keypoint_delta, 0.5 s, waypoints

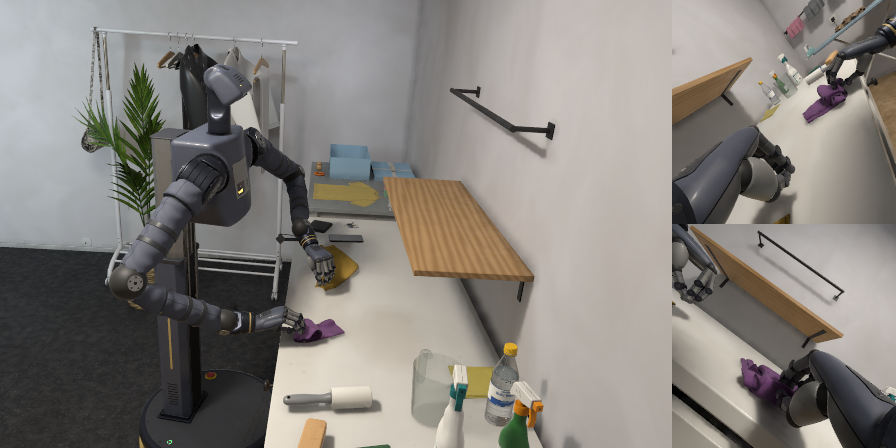R -64 913 1500, 73 66 15, 65 -75 14, 2, tips 17 46 119, 22 63 124, 5 64 124, -12 63 122, -28 65 110. L 1 884 1781, 21 92 -33, -50 39 77, 0, tips 11 -42 122, 21 -48 125, 3 -51 126, -13 -51 122, -27 -53 109. Base. Camera 1042, 2 35 94, 100 -6 0

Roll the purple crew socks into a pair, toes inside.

R503504500503497501497504500t502523487i498478492m500490497r500496500l500497500 L500500500t500499500i500501500m500502499r500500500 B500500500
